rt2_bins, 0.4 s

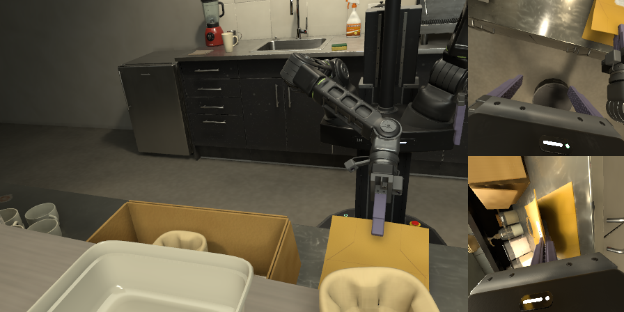R 749 15 884, 84 0 -54, -54 0 -84, 2. L 548 231 1030, 0 0 -100, 0 -100 0, 110. Camera 1474 30 1433, -81 -38 -43, -37 92 -11

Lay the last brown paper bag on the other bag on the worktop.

0 126 129 111 128 165 128 255 128 128 128 128 128 128 0
